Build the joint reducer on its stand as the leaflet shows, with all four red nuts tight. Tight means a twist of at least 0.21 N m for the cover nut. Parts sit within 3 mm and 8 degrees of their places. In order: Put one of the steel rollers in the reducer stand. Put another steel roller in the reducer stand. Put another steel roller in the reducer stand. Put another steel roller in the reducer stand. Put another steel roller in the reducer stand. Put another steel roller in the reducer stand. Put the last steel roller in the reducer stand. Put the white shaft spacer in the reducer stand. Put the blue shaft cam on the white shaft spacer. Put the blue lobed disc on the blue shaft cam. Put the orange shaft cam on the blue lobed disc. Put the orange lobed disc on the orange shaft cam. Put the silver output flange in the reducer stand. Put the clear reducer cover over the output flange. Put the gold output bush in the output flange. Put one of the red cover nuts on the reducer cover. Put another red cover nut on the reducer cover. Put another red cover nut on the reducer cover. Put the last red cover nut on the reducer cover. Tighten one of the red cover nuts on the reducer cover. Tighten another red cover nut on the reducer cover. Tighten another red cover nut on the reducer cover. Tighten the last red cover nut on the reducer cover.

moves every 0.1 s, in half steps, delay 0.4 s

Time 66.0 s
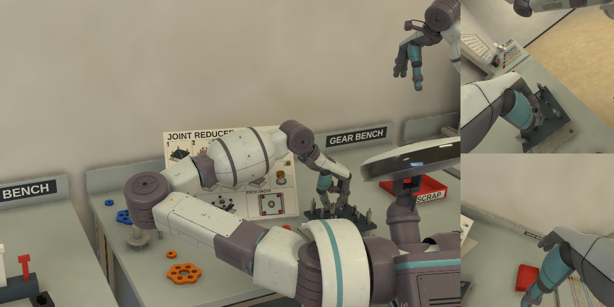C523 R635625695501600501486499599119t521487652i530630654m506630655e715650639 L577709645503600501405503469000t522455652i524426654m509445581e449680594

L500502500
hold
hold
L498504499499500497500
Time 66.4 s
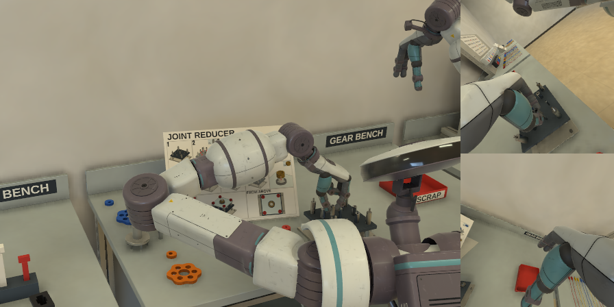C523 R635625695500600501486499599119t521487652i530630654m506630655e715650639 L577709645503600502405504469000t522455652i524426654m509445581e449681593

L498506499500500496500
L497508501
L497506501501500498500
L500504500
L501504498
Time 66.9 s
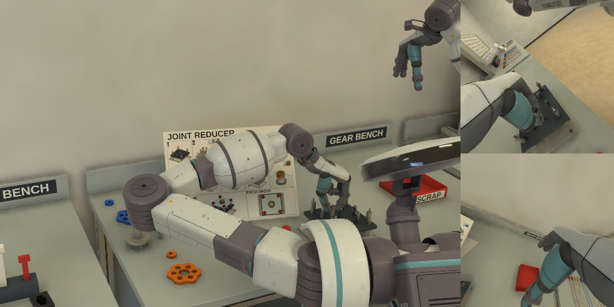C523 R635625695500600501486499599119t521487652i530630654m506630655e715650639 L577710645504600502405505469000t522455652i524426654m509445581e448682592

L501506498
L500506500
L500506500
hold
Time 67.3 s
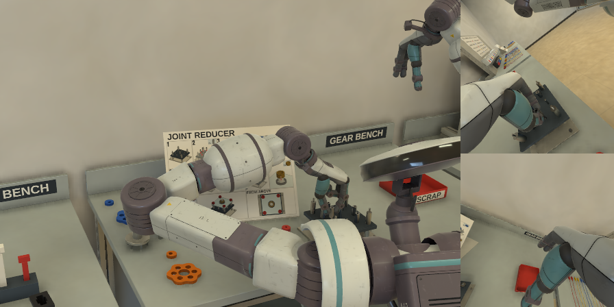C523 R635625695500600501486499599119t521487652i530630654m506630655e715650639 L577711645506600502405506469000t522455652i524426654m509445581e448683592

L500504500
hold
L500502500
hold
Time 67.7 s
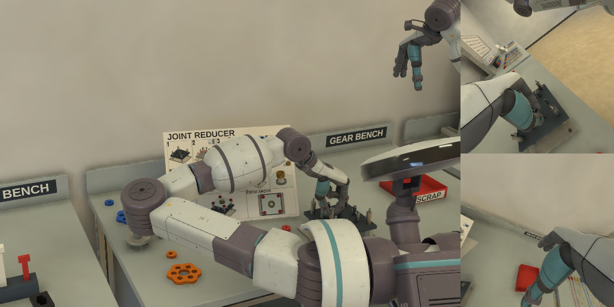C523 R635625695500600501486499599119t521487652i530630654m506630655e715650639 L577712645506600502405506469000t522455652i524426654m509445581e448683592

hold
L500512500497500501500t500493498i501507498m500500499
L499522502i501508498m500500498
L501524503496500500500t501493498e501504503
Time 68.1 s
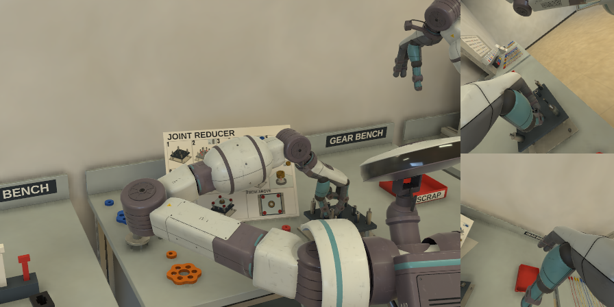C523 R635625695500600501486499599119t521487652i530630654m506630655e715650639 L577713645506600502405506469000t522455652i524426654m509445581e448683592

L501518503t501495499i501506499
L500510500t500498500i500502500m500500501
L498504499500498500500t499500500i500499500
Lt500501500
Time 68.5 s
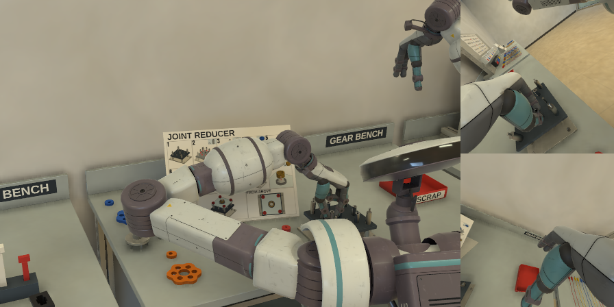C523 R635625695500600501486499599119t521487652i530630654m506630655e715650639 L577716645505600501405505469000t521455652i524426654m509445580e448685592

L500498500500500500500i500499499
L502496501500502500500t500501499i500499499
L500490500t500503500i499497500
L498474499t500504500i499496500
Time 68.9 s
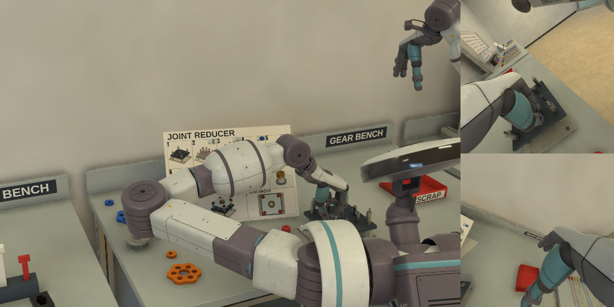C523 R635625695500600501486499599119t521487652i530630654m506630655e715650639 L577718645505600500405505468001t521456653i524425655m509445580e448685592

L492456498500498500500t500504500m500500501
L465444499500488500500t500505500i500498500m500499504
L434444499500476500500t500504501m500499505e468470438
L399460498499464502500t500504501i500499501m500499505
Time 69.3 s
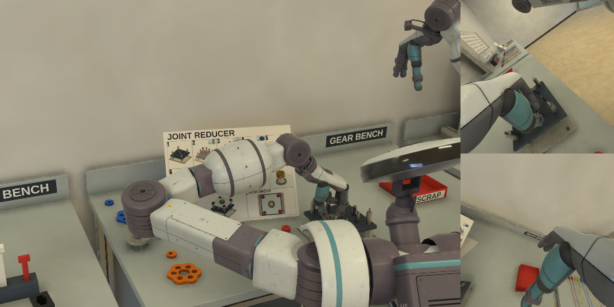C523 R635625695501600501486499599119t521487652i530630654m506630655e715651639 L577716645505600500405505469004t521458652i524423654m509445581e448684592

L377478496499456502500m500503506
L367496495500450500500m500502505
L366502497500446500500m500501505e455510367
L366506497499442502500e464508372
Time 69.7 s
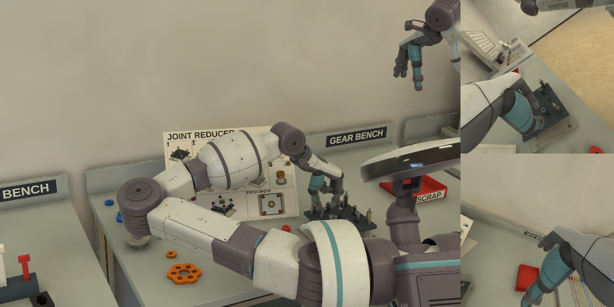C523 R635625695500600501486499599119t521487652i530630654m506630655e715650639 L568705645505600500409505458012t521464653i523420654m509444585e442679581

L366506497501438503500e476506380
L367506495501436503500
L367506495500436504500
L368506498498436504500
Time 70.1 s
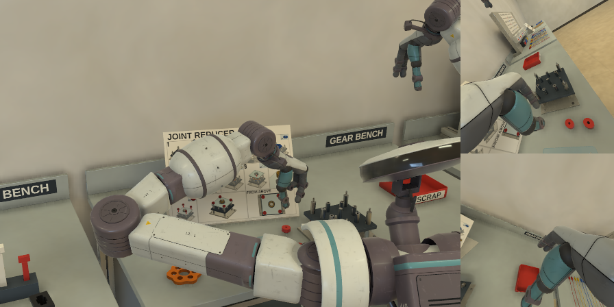C523 R635625695500600501486499599119t521487652i530630654m506630655e715650639 L540704644505600502431505428012t521465653i523419655m509446591e432681553

L368506498498436504500
L368506498500436504500
L368504498500436504500m500500501
L368506498500438504500
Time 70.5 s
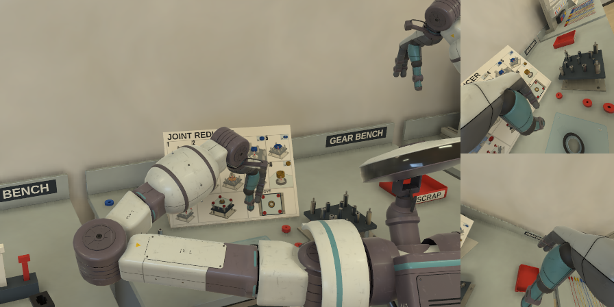C523 R635625695500600501486499599119t521487652i530630654m506630655e715650639 L513706644503600504469505405012t521465653i523419655m509446592e430684532

L365508499498442504500
L367512500498446504500
L371520500498450504500
L389540500500456504500
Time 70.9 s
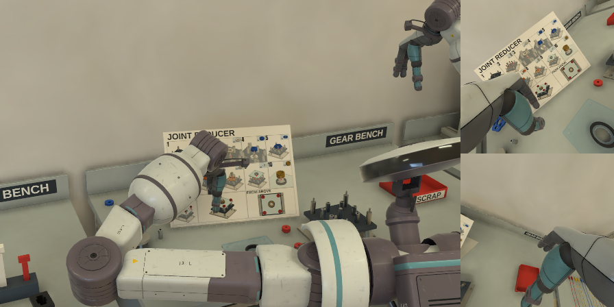C523 R635625695500600501486499599119t521487652i530630654m506630655e715650639 L485706643501600504514504401012t521465653i523419655m509446593e430686520

L413556500500464504500
L449564500500478504500e499510488
L479558501501490503500
L497536501499496502500
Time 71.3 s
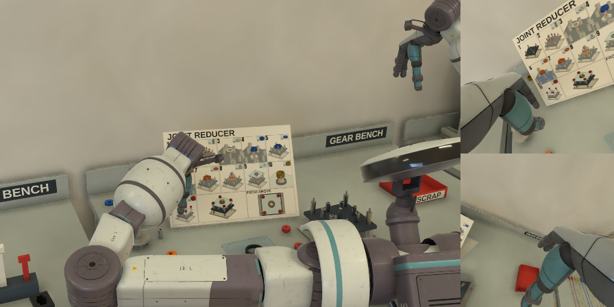C523 R635625695500600501486499599119t521487652i530630654m506630655e715650639 L458710643499600503550503413012t521465653i523419655m509446593e431686513

hold
L502502501
hold
hold
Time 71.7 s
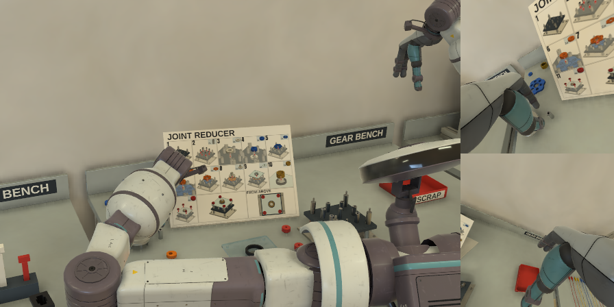C523 R635625695501600501486499599119t521487652i530630654m506630655e715651639 L449721643498600503561504421012t521465653i523419655m509446593e431688511

hold
L505512509
L507524517
L509536518
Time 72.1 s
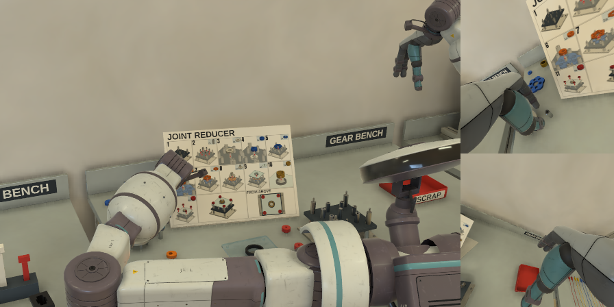C523 R635625695500600501486499599119t521487652i530630654m506630655e715651639 L449722643497600503562504422012t521465653i523419655m509446593e431688512

L506540514t500497500i500502500
L505538507t500494500i500506500
L501528503
L500514500t501495500i501506500
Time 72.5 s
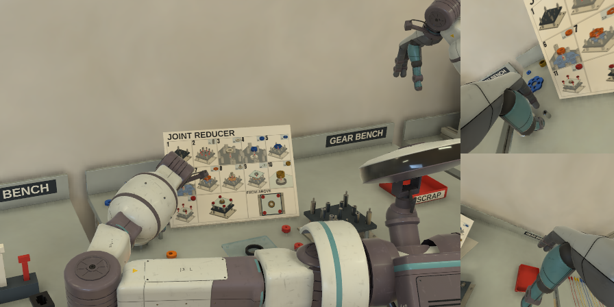C523 R635625695501600501486499599119t521487652i530630654m506630655e715651639 L450725645497600503562504422012t521465653i523419655m509446593e430688514

L500504500502498501500t500495500i501506500
Lt500495500i501506500
L500500500500500500500t500499499i500502499
Lt501496498i501505498m500500498
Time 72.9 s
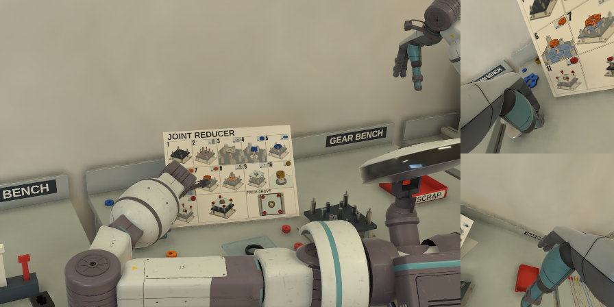C523 R635625695501600501486499599119t521487652i530630654m506630655e715651639 L451732646497600503562504421004t521460653i524424655m509446593e430688515

Lt501494498i501506498m500501496
hold
Lm500500496
L500496500m500500496
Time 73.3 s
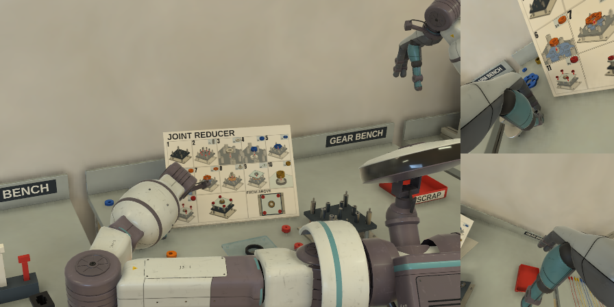C523 R635625695500600501486499599119t521487652i530630654m506630655e715651639 L451732646497600503562504422001t521458653i524427655m509446593e430688514

L500482500m500500496
L500464500m500500496
L502438496500502500500
L505420489m500499497
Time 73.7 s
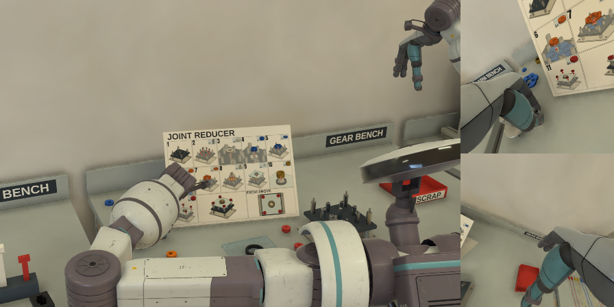C523 R635625695500600501486499599119t521487652i530630654m506630655e715651639 L451732646497600503562504422000t522457653i524428655m509446587e430688514

L514408471
L526414450
Re502500501 L536436431e505502462
L544460419e508506451
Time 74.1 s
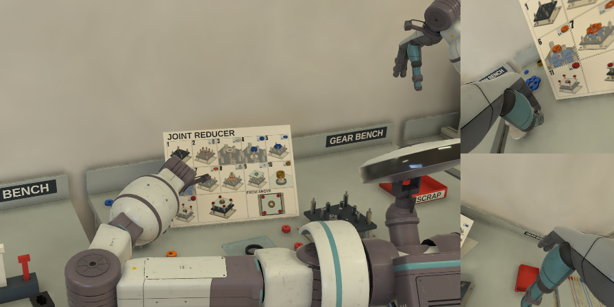C523 R635625695501600501486499599119t521487652i530630654m506630655e715651639 L451723646497600503562505421000t522457653i524428655m509446583e430688515

L558480417e508508451
L572492430e505508471
L592494476
L612494516
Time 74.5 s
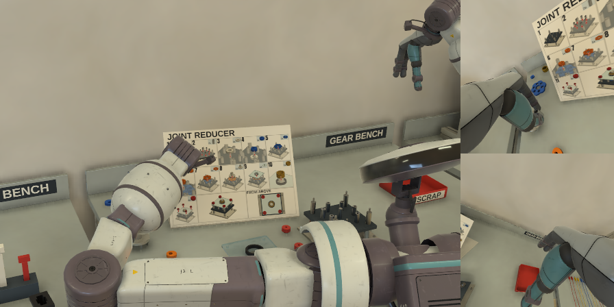C523 R635625695500600501486499599119t521487652i530630654m506630655e715651639 L457707633497600504562505421000t522457653i524428655m509445582e431687508

L625496554
L628496575
Re500500500 L628494584e506466694
L630492581e523462691
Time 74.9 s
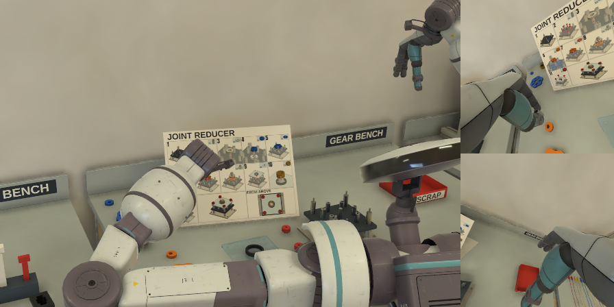C523 R635624694501600501486499599119t521487652i530630654m506630655e715651639 L472705625496600505562506421000t522457653i524428655m509445582e431687512

L629490569e537462680
L630492558e550466668
Re500500500 L627492546e558448646
L627492537e566424625
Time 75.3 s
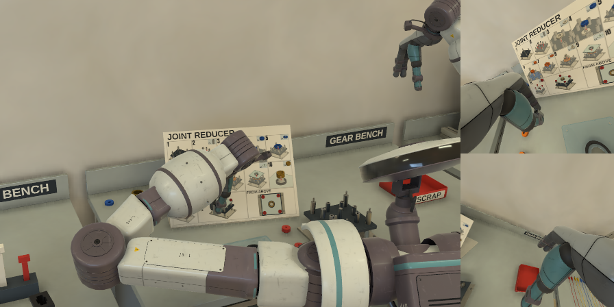C523 R635625695501600501486499599119t521487652i530630654m506630655e715651639 L501704642497600503562505421000t522457653i524428655m509445582e432680549

L625490521e570414607
L624490509e580410597
L623490498e585428595
L622490490e592442594
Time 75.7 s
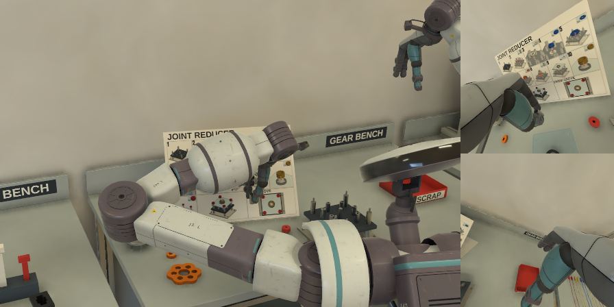C523 R635625695501600501486499599119t521487652i530630654m506630655e715651639 L524702651497600503562505422000t522457653i524428655m509445582e443669581

L623492480500502500500e601426580
L624492473e607422572
L622494464e610440571
L618506462498500499500e611464574
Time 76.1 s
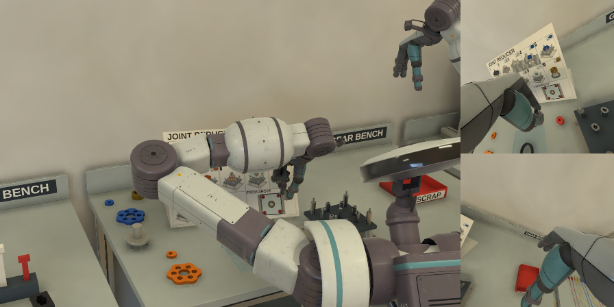C523 R635625695501600501486499599119t521487652i530630654m506630655e715651639 L550700652496600504562505422000t522457653i524428655m509445582e461654601

L598524467e598472559
L574542476e581464535
L539546483e548476516
L515536492e520496510
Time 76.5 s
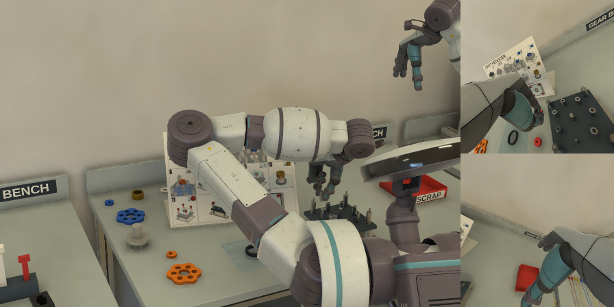C523 R635625695501600501486499599119t521487652i530630654m506630655e715651639 L578700645496600504561506421000t522457653i524428655m509445582e483641616

L501522498
L497510501
L499504502
L500502500
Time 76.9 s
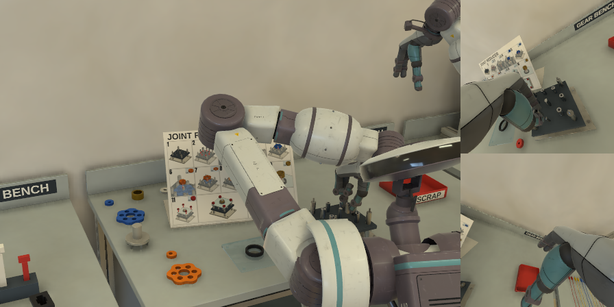C523 R636625695500600501486499599119t521487652i530630654m506630655e715651639 L588707642495600504561506421000t522457653i524428655m509445582e496636622

hold
hold
hold
L499502502501500503500
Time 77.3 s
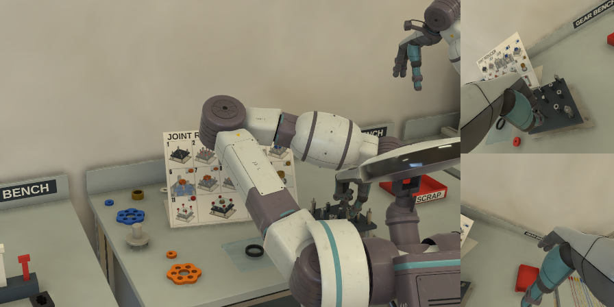C523 R635625695501600501486499599119t521487652i530630654m506630655e715651639 L588710642496600503561505421000t522457653i524428655m509445582e495637622

L498504504502500505500
L500504504
L501504503
L500504500
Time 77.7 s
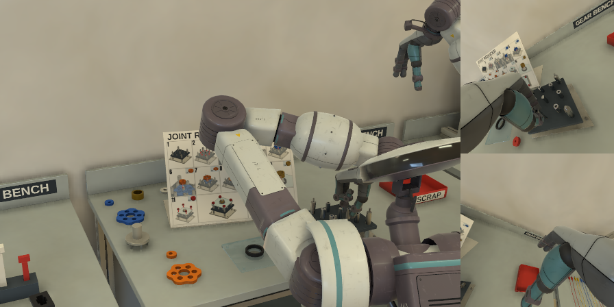C523 R635625695501600501486499599119t521487652i530630654m506630655e715651639 L588710642495600504561506421000t522457653i524428655m509445582e496637622

L498504499
L500506500
L500506500
L500506500
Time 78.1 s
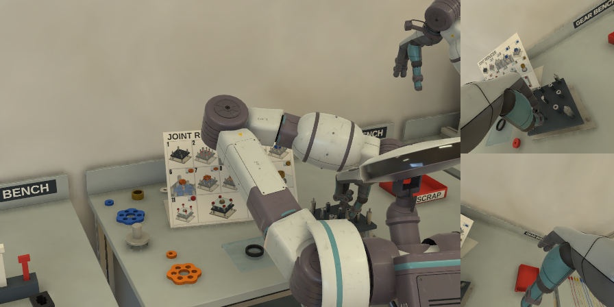C523 R635625695500600501486499599119t521487652i530630654m506630655e715651639 L588711642494600504561507421000t522457653i524428655m509445582e497637623

L500504500
L500504500
hold
L500502500
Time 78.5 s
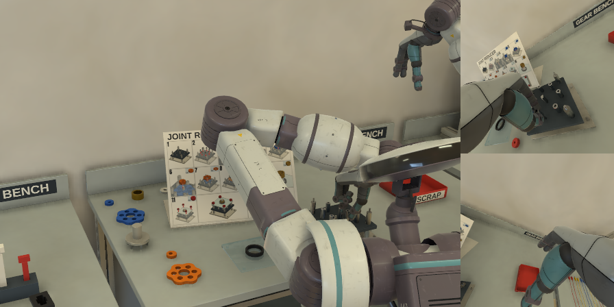C523 R635625695500600501486499599119t521487652i530630654m506630655e715651639 L588712642494600504561507421000t522457653i524428655m509445582e496638623

hold
hold
hold
L500510500502500501500t502492498i501509497m500499498
L500520500
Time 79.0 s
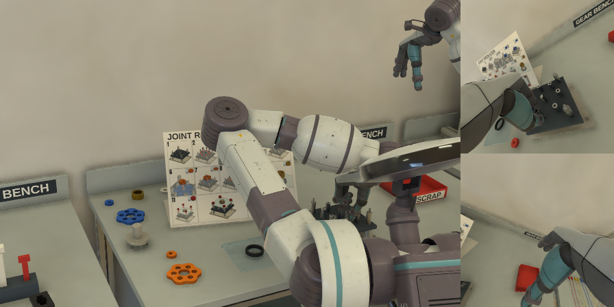C523 R635625695500600501486499599119t521487652i530630654m506630655e715651639 L588713642494600504561507421000t522457653i524428655m509445582e497638623

L500524500t502491498i502510497m500499498
L502520501t501493498i501507498m500500499
L500512500500498500500t500498499i500502499m500501500
L500504500t500501500i499500500m500500501
L500498500i500499500m500500501
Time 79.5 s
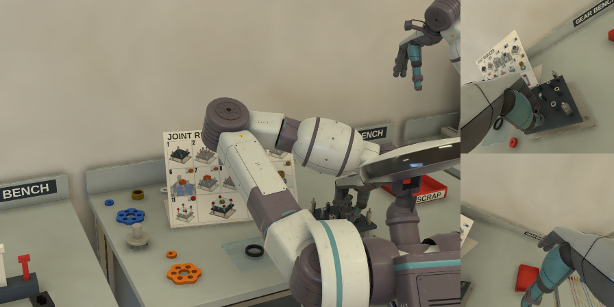C523 R635625695501600501486499599119t521487652i530630654m506630655e715651639 L588716642493600505561508421000t522457653i524429655m509444580e497640625

L500496500500502500500t500501500i500499500
L500494500i500499500
L500492500t500503500i500497500
L500482500t500506500i499493500m500500502
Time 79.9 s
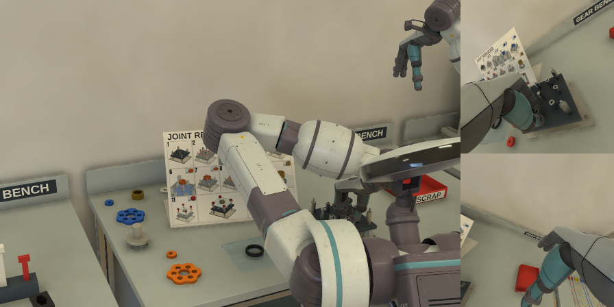C523 R635625695501600501486499599119t521487652i530630654m506630655e715651639 L588717642493600505562508422003t522458653i524427655m509444580e498641625

L500470500t500506500i499493500e495478487
L500456500m500503506
L500446500m500501505
L500444500
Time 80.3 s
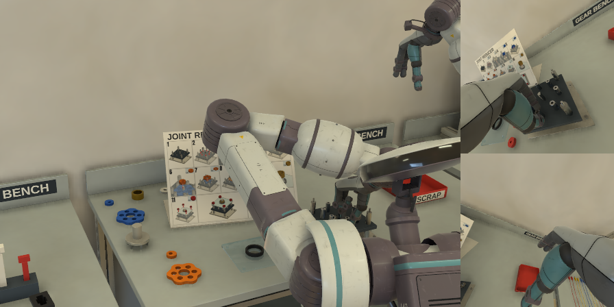C523 R635625695500600501486499599119t521487652i530630654m506630655e715651639 L588714642493600505561508421009t522463653i524422655m509445582e497640625

L500450500m500500503
L500470500m500500503
hold
Lm499500503
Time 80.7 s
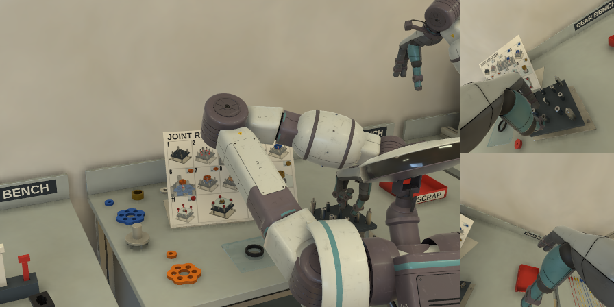C523 R635625695500600501486499599119t521487652i530630654m506630655e715651639 L588705642493600505561508421013t522465653i523419655m509446587e496635621

Lm499500503
L500500500
Lt499505501i499493501
Lt499519503i498477502
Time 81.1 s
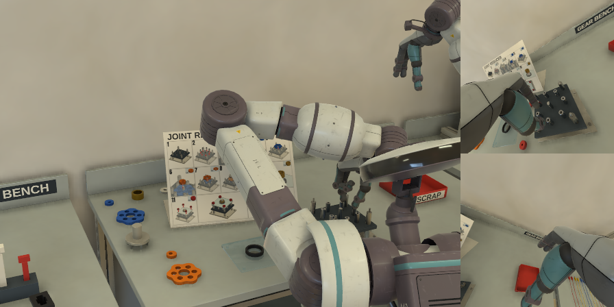C523 R635625695500600501486499599119t521487652i530630654m506630655e715651639 L588701642493600505561508421013t522465653i523419655m509446590e496633620

Lt500533502i498462500
Lt501537498i500462496
Lt501530495i501476495
Lt500517496
hold
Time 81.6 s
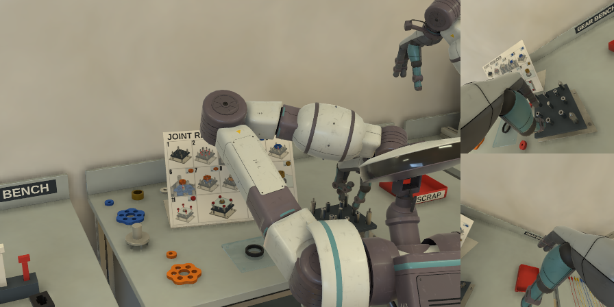C523 R635625695500600501486499599119t521487652i530630654m506630655e715651639 L588701642493600505561508421043t521484656i521395658m508446592e496633620

hold
hold
hold
hold
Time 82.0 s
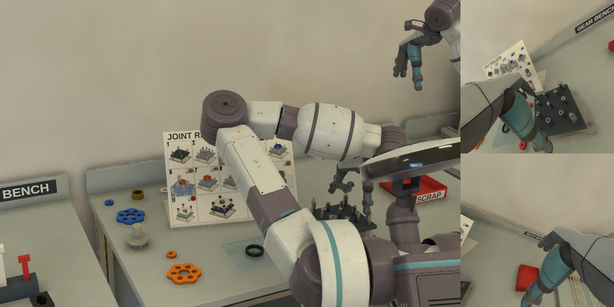C523 R635625695500600501486499599119t521487652i530630654m506630655e715651639 L588701642493600505561508421084t521512652i522371653m508446592e496633620

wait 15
L500474500t500495502i499505502e497482488
L500446500500502500500t500490502i499511502
L500414500500506500500t500488501i499514501
L497396501500510500500t500488500i500513500
L485382508500514500500t500490500i500510500e467464453
L469380518498516499500t500490500i500510500e453474446
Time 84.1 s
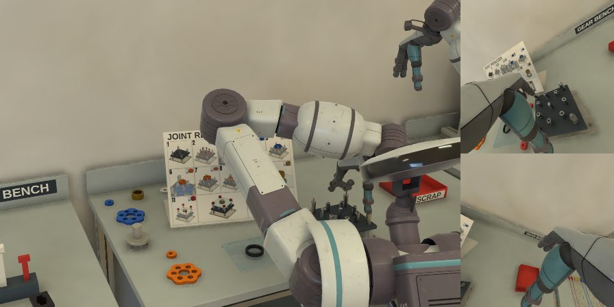C523 R635625695500600501486499599119t521487652i530630654m506630655e715651639 L588696643493600505561508421078t521509653i521376654m508446592e495630618

L440398533499518497500t500490499i500510494e430500444
L413424547501518498500t501490495i502510489e413526447
L391458560501520498500t502490488i503509485e402548446
L384484566501520498500t502490483i502507489e401564448
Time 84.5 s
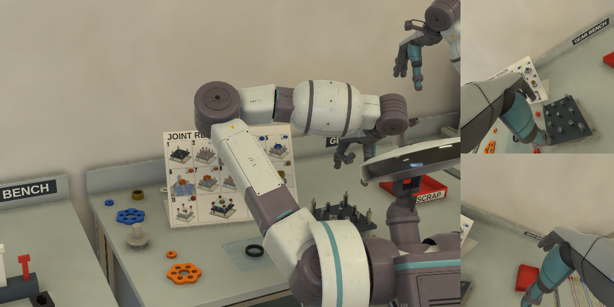C523 R635625695500600501486499599119t521487652i530630654m506630655e715651639 L585673644494600505553508416055t521494653i521392655m508446592e489623609

L380498569500520500500i501504492e407570448
L381500567500522500500t501496491i501503496e413570445
L384504566501524498500t500498499i500501500e422570445
L381504567503524499500t500493499i500505500m500500498e433564445
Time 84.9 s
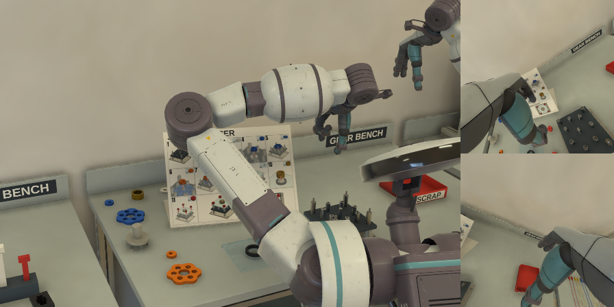C523 R635625695500600501486499599119t521487652i530630654m506630655e715651639 L565662655496600505541507409033t524480642i524406639m508446592e470632598

L380502569503524499500t500499499i500500499m500500501e443558448
L381502567501524498500t500498500i500502498m501500500e453554455
L383504568501524498500t500502499i500498499m500500501e461550461
L383504568500524500500e471544473
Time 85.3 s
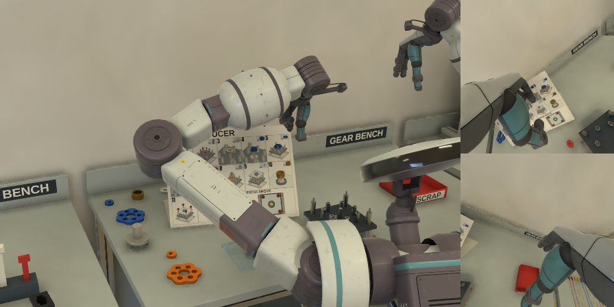C523 R635625695500600501486499599119t521487652i530630654m506630655e715651639 L541662669497600505525506403027t524475635i524410636m508446592e454646587

L383504568500524500500e477538478
L383502568501526498500e485528486
L384502566503526499500
L384500566503524499500
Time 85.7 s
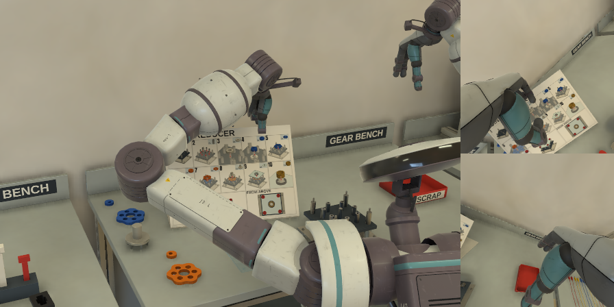C523 R635625695500600501486499599119t521487652i530630654m506630655e715651639 L517662683498600504508505400026t524474634i525410635m508446592e446656579

L384502566502524501500
L383502568500524500500e511510528
L383504568500524500500e519500538
L385504567500524500500e528492547
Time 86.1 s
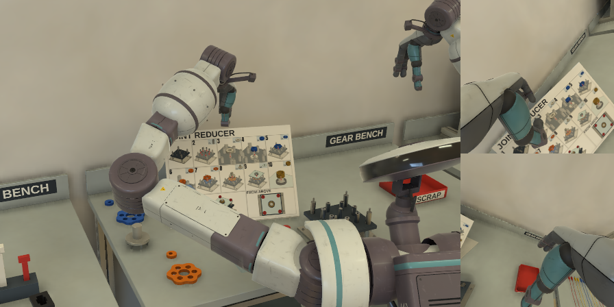C523 R635625695501600501486499599119t521487652i530630654m506630655e715651639 L490662698500600504487504401027t524475633i525409635m508446592e444661578

L386508565501524503500
L392512563501522503500
L401540559501522503500
L413570551501522503500
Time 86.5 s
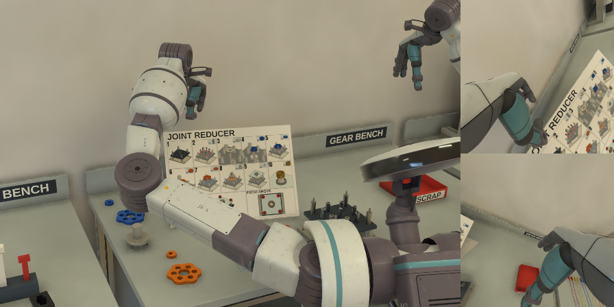C523 R635625695501600501486499599119t521487652i530630654m506630655e715651639 L468662711501600503472503404027t524475633i525409635m508446592e448662586

L437602538499522502500
L465620523498520504500e511546528
L486632511500518504500e486560502
L495632502501518503500e478564491
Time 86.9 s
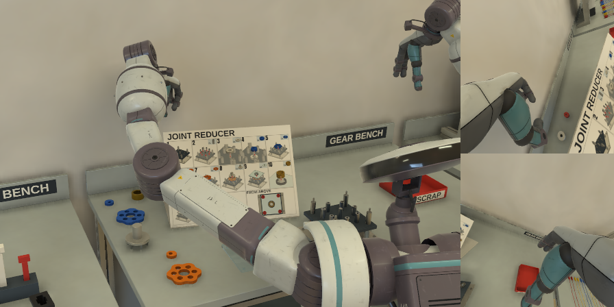C523 R635625695501600501486499599119t521487652i530630654m506630655e715651639 L447669723502600503456504410027t524475633i525409635m508446592e458662601

L501634498500518500500e481566493
L501634498498516499500e487562498
L499624502500514500500
L500614500500512500500
